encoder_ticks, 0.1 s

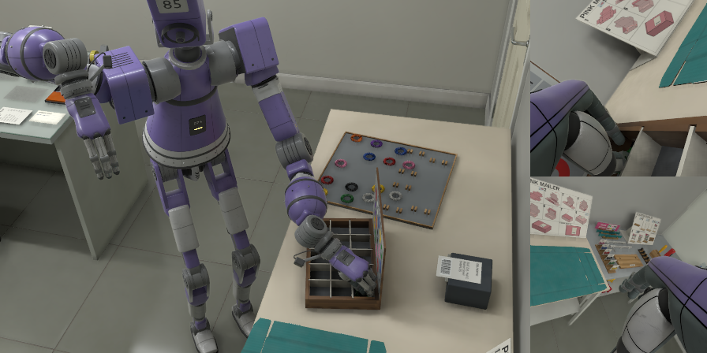R joints 17 126 28 101 116 -71 27, 431 -321 571, 0 0 -100, 100 0 0, 96, tips 15 -12 123, 21 106 124, 4 106 125, -13 107 122. L joints 48 10 -31 61 -36 -53 59, 645 224 37, 30 36 -88, -88 -24 -40, 3, tips 15 -34 124, 16 -60 125, 7 -44 74, -10 -40 66. Torso joints 490. Base. Camera 1574 -434 1397, -71 30 -64, 43 90 -6
2244,3483,2367,3194,3367,1240,2350,96,15,-12,123,21,106,124,4,106,125,-13,107,122,2599,2164,1695,2743,1636,1447,2718,3,15,-34,124,16,-60,125,7,-44,74,-10,-40,66,490,0,0,2048

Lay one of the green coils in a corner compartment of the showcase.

2244,3483,2367,3194,3367,1240,2350,96,15,-12,123,21,106,124,4,106,125,-13,107,122,2599,2164,1695,2746,1637,1445,2716,5,16,-31,125,15,-60,125,7,-44,75,-10,-40,66,490,0,0,2048
